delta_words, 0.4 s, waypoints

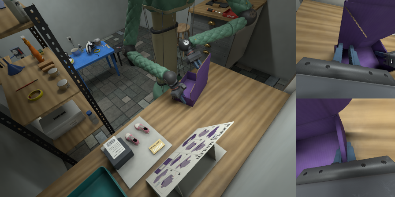R 148 834 660, 46 83 -32, -57 0 -82, 9. L 281 713 841, 46 53 -72, -84 0 -54, 18. Base. Camera 860, -10 76 65, 99 13 0

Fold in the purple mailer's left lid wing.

R right 3 down 17 tipnear 1 tipright 2 close 3 L right 18 up 1 near 50 ccw 16 open 1 B500500500
